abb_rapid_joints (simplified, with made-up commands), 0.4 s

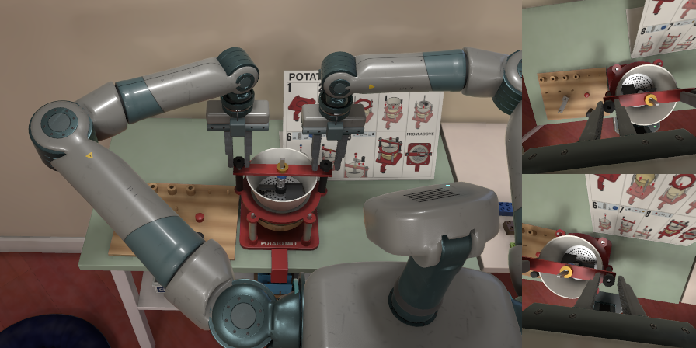R joints 112 7 -97 97 -69 83 -95, 519 78 215, 0 -1 -100, 6 -100 1, 41. L joints 117 53 -104 117 108 -90 66, 514 279 221, 0 0 -100, 5 -100 0, 26. Torso joints 615. Base. Camera -299 214 1131, 65 1 -76, 3 -100 1
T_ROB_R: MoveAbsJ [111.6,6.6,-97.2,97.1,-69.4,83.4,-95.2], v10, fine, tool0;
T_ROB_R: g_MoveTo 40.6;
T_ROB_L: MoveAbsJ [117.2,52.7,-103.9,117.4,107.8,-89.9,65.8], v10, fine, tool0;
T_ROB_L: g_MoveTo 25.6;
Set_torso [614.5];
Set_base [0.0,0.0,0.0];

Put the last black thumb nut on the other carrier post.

T_ROB_L: MoveAbsJ [116.9,52.8,-104.0,117.8,107.4,-89.5,66.1], v20, fine, tool0;
T_ROB_L: g_MoveTo 14.6;
Set_base [0.2,0.0,0.0];
